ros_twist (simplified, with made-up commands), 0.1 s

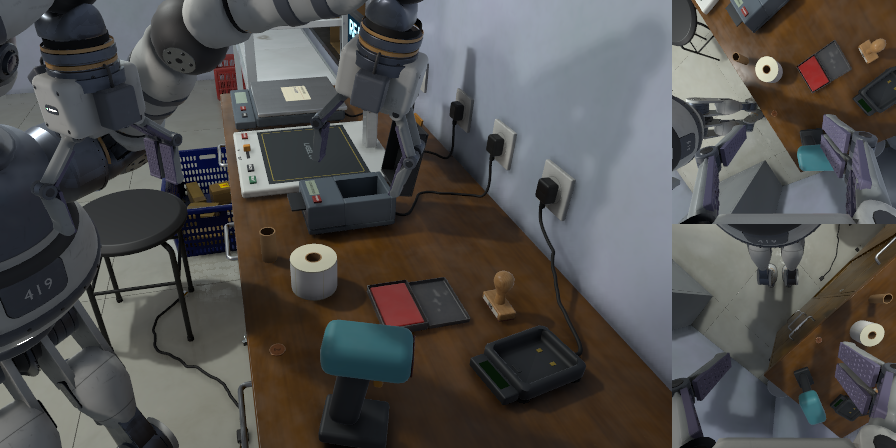R 279 38 307, 0 0 -100, 0 100 0, 120. L 458 245 312, -23 5 -97, 95 21 -22, 92. Camera 742 -250 601, -45 70 -55, 84 54 -1

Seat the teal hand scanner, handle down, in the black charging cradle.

right_twist: {linear: {x: 0.000, y: 0.000, z: 0.000}, angular: {x: 0.00, y: 0.00, z: 0.00}}
right_gripper: {position: 0.120}
left_twist: {linear: {x: 0.085, y: -0.097, z: -0.085}, angular: {x: -0.30, y: -0.07, z: -1.21}}
left_gripper: {position: 0.092}
